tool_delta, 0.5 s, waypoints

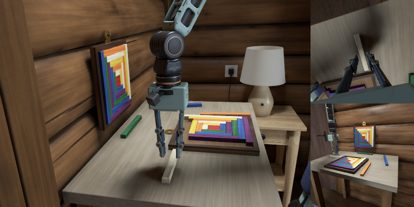R 25 346 670, 0 100 0, -97 0 24, 32. Base. Camera 403, -1 30 95, 100 5 0

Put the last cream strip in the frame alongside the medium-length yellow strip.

R500500525500500500500 B500500500
